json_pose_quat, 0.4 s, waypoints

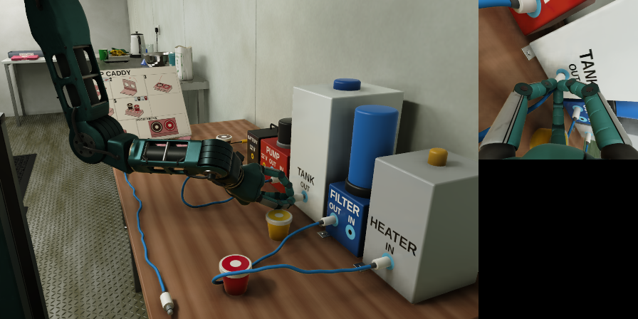R 528 -144 55, 91 -3 -42, 23 -79 56, 4, tips 0 -11 153, 6 3 150, -11 7 153. Base. Camera 122 -869 450, 34 87 -35, 93 -37 0
{"arm": {"position": [0.528, -0.144, 0.055], "rotation": [0.187, 0.801, 0.262, 0.505], "gripper": 0.004, "thumb": [0.000, -0.011, 0.153], "index": [0.006, 0.003, 0.150], "middle": [-0.011, 0.007, 0.153]}, "base": [0.000, 0.000, 0.000]}

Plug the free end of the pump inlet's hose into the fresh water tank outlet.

{"arm": {"position": [0.551, -0.142, 0.059], "rotation": [0.187, 0.801, 0.263, 0.504], "gripper": 0.000, "thumb": [0.000, -0.005, 0.150], "index": [0.004, 0.002, 0.149], "middle": [-0.004, 0.002, 0.149]}, "base": [0.000, 0.000, -0.001]}
